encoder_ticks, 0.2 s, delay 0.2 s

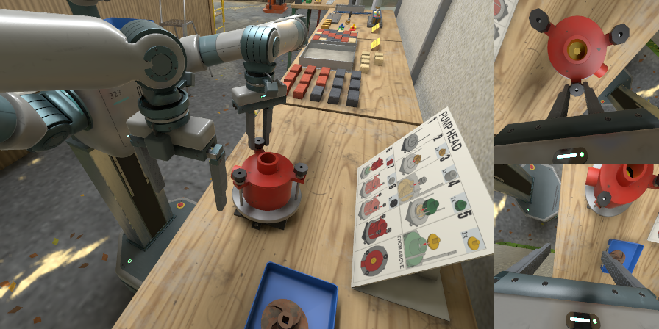R joints 141 40 -124 116 -55 78 143, 495 -218 228, 0 0 -100, 99 14 0, 128. L joints 102 25 -82 111 105 -98 -131, 511 63 168, 0 0 -100, -63 -78 0, 33. Torso joints 630. Base. Camera 753 -444 586, -36 65 -67, 88 47 -2
3650,2502,633,3368,1419,2932,3671,128,3205,2338,1119,3314,3241,930,555,33,630,0,0,2048

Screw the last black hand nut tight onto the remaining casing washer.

3650,2502,633,3367,1419,2932,3671,128,3205,2337,1121,3315,3241,928,540,47,630,0,0,2048
